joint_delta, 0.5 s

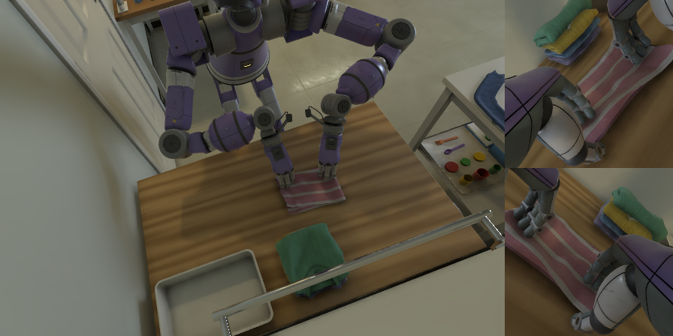R joints 87 30 -77 123 18 -95 78, 480 -22 24, 9 0 -100, 100 3 9, 42, tips 15 18 125, 21 75 125, 4 75 126, -12 76 121. L joints 104 55 -93 122 37 -52 56, 500 107 23, 7 -4 -100, -88 47 -8, 35, tips 15 -22 124, 21 -72 126, 4 -72 125, -13 -73 122. Torso joints 327. Base. Camera 900 -180 872, -50 6 -86, 32 94 -11

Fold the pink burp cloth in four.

R491500495489489514500501t500500500i500500500m500500500r500499500 L488495498488488509501499t500500500i500500500m500500500r500500500 B500500500
